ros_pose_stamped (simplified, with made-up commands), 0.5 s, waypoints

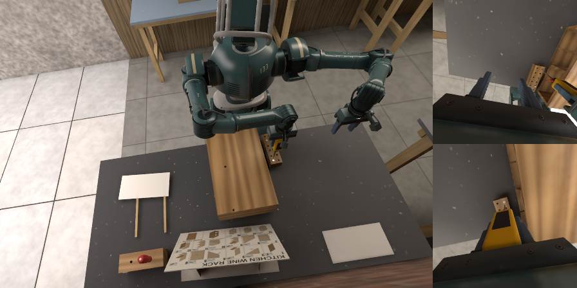R 346 96 220, 1 0 -100, -1 -100 0, 42. L 378 332 314, 1 -2 -100, 1 -100 2, 58. Base. Camera 795 -168 1105, -49 -1 -87, 13 99 -8
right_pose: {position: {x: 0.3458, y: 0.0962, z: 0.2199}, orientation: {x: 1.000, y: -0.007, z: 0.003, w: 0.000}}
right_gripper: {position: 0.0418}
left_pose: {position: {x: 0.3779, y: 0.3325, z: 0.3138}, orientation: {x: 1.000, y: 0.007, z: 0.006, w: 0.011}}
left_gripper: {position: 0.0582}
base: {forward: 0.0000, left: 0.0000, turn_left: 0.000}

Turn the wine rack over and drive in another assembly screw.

right_pose: {position: {x: 0.3548, y: 0.0957, z: 0.2117}, orientation: {x: 1.000, y: -0.002, z: 0.004, w: 0.002}}
right_gripper: {position: 0.0322}
left_pose: {position: {x: 0.3776, y: 0.3325, z: 0.3135}, orientation: {x: 1.000, y: 0.009, z: 0.005, w: 0.013}}
base: {forward: 0.0002, left: 0.0003, turn_left: -0.001}
